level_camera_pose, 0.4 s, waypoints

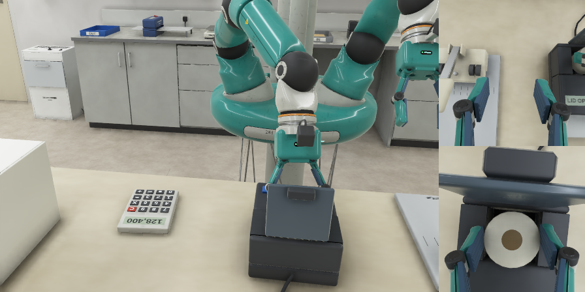R 130 375 564, -1 89 -45, -100 0 2, 65. L 343 237 632, -10 78 -62, -99 0 15, 54. Camera 491, 0 41 91, 100 0 0
R533594391499589455400500502065 L586559408490578438401500515054

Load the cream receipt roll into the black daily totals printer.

R533597391500589455400500501075
